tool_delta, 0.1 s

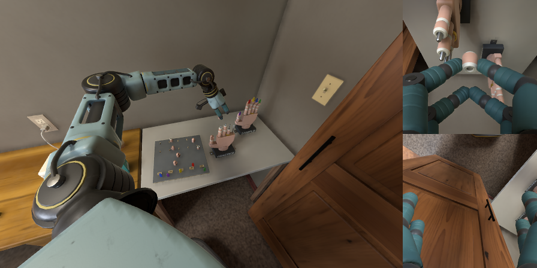R 364 45 67, 0 100 0, -78 0 63, 112, tips 19 -66 131, 19 66 131, -19 66 131, -19 -66 131. L 105 396 525, 45 88 14, -28 -1 96, 12, tips 18 14 130, 19 -14 130, -19 -6 128, -19 5 128. Base. Head 39 46. Camera 650, 0 72 70, 100 0 0

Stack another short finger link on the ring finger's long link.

R500500500500500500500 L467474495500500500488t500491496i500515494m500507496r500492496 B500500500 E499500
